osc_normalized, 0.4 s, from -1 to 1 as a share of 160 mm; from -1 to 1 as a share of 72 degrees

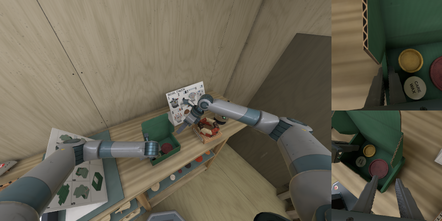R 584 -151 187, 6 42 -90, 76 -61 -23, 39. L 518 76 36, 39 17 -90, 41 -91 0, 9. Base. Camera 139 -11 773, 74 -7 -67, -10 -99 0

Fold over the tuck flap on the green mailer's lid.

[0.415, 0.065, 0.380, -0.113, 0.082, 0.381, 0.39, 0.001, 0.002, -0.001, 0.000, 0.000, 0.000, 1.00, 0.000, 0.000, 0.000]
